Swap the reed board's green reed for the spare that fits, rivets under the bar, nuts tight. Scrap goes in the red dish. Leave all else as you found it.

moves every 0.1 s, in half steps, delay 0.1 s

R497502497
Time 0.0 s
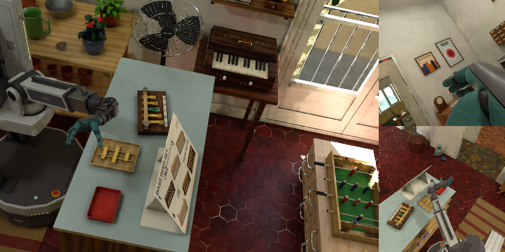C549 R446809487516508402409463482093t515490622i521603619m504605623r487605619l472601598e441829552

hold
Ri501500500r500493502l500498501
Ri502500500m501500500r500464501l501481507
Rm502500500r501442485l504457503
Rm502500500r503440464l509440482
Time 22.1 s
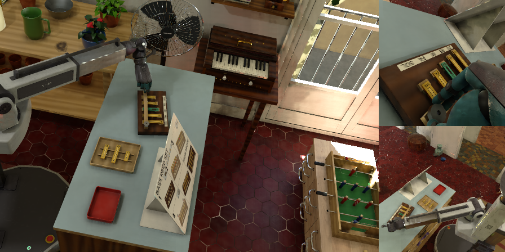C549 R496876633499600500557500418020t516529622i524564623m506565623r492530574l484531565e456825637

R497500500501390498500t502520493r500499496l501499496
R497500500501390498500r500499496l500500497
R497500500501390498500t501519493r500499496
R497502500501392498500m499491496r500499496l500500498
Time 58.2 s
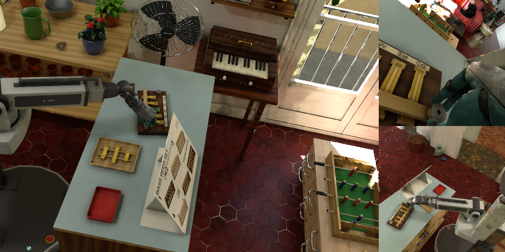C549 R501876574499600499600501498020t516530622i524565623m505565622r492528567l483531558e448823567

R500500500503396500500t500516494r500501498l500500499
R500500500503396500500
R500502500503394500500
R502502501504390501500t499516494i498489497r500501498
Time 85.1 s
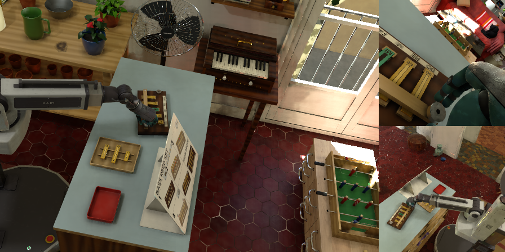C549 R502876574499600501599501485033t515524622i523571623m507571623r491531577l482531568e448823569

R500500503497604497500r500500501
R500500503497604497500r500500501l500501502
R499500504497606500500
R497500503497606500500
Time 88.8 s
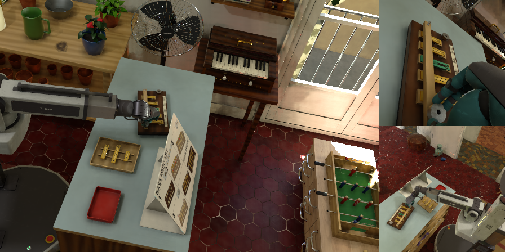C549 R502876574501600499525501597020t516529622i524564623m506564622r492529565l483531557e474823547

R502500501500404503500
R502500501500438503500
hold
R499500502
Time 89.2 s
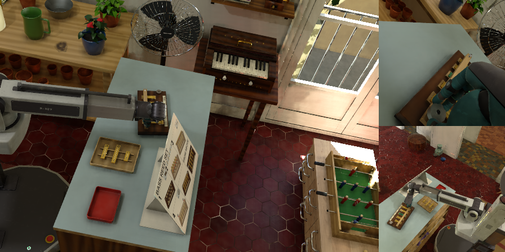C549 R502876574501600500470501595020t516530622i524565623m506564622r492529564l483531557e486823549

hold
Rt499512496i499492498m500494498
Rt500504499i500497500m500498500r500500499
R499500502500502500500t500499500i500501500m500501500r499500500l499500500
R499500502500508500500r499500500l499500500
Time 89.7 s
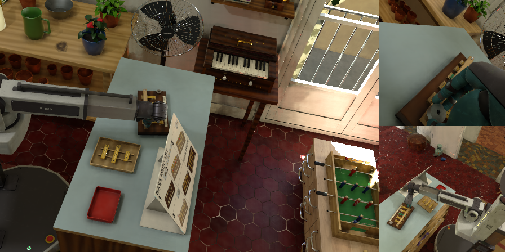C549 R502875574500600500471500596022t517529622i525566623m506566623r492529564l483531557e487823549

R499502502500520500500t500499500i499501500r501500500l501500500
R499502502500550500500m500501500r501500500l501500500
R499502502500582500500t500497500i500503500m500503500
R496500502498600499500t499496500i500506499m500505500r499500503l500500502
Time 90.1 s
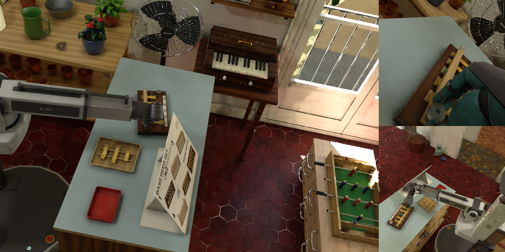C549 R502876574499600500504500600026t516527622i524568624m506567623r493529565l483531556e478823547

R496500502500604497500t499496500r499501507l500500508
R495500503500604497500t499498500i500503499r499501505l500501510
R496500502500604497500l500500505
R497500503500604497500i500499500r500501503l500500505
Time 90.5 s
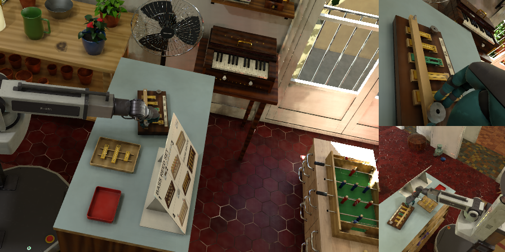C549 R502876574499600500571501570033t516524622i524573623m506571623r492530572l482531564e458823551

R497502503500604497500r500501503l500501506
R496502505498604499500r500501503
R496500505497602497500r499501503l500501502
R499500504497604497500l500501502
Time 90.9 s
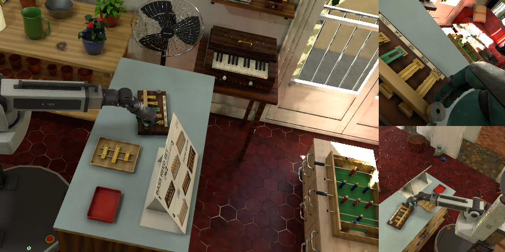C549 R502876574499600501600501503033t515523622i524572623m506571623r492531576l482532569e448823565

R499500504497604497500r500500502
R499500504497604497500
R499500504496604499500
R499500504497604500500
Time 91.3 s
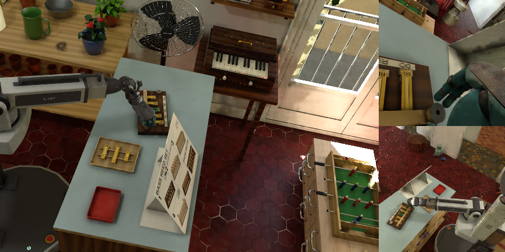C549 R502876574500600501576500435033t515523622i524572623m506571623r492531578l482532570e453823582

R499502504497604500500
R499502502497604500500
R499500502499604502500
R499500502499604502500
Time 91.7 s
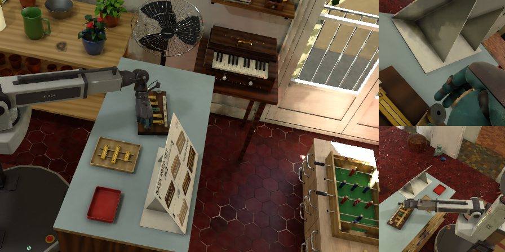C549 R502876574501600501511500401033t515523622i524572623m506571623r492531578l482532570e469823593

R499500504499598502500
R499500504497564503500
hold
hold
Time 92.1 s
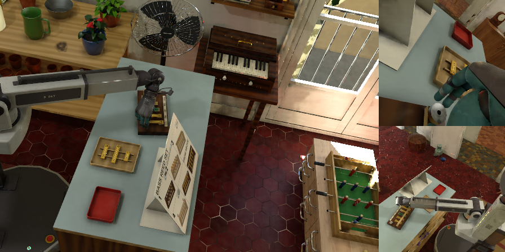C549 R502875574501600499465500406033t515523622i524572623m506571623r492531578l482532570e483824595

hold
Rt500502500m500499500
R499502502500498500500t500505500i500497500m500495500
Rt500508500i500493500m500492500
R496502502500496500500t500504500i500491500m500495500
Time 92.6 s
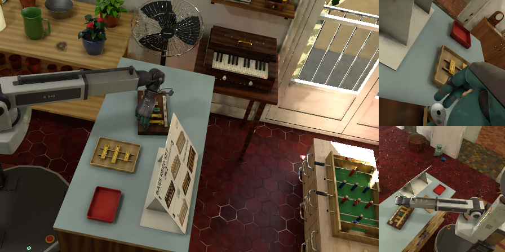C549 R502876574500600500466500406028t515527622i524570623m506568623r492531578l482532570e483824595

R496500502500492500500t500499500i500497500m500495500
R499500502500480500500t500501499i500499500m500499499
R499502502500448500500t500509498i499499500m500497499r500499498l501500500
R497502503500418500500t501516496i499495499m500494498r500499496l501499496
